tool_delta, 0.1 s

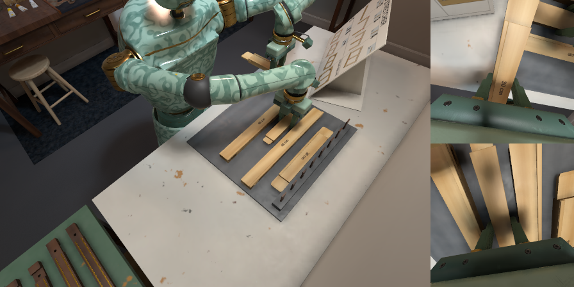R 207 665 540, 0 100 -1, 71 0 -70, 35. L 188 587 728, -1 100 0, -70 0 -71, 40. Base. Camera 688, -6 82 57, 100 7 0

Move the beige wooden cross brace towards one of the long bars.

R500500500500500500465 L500500500500500500490 B500500500
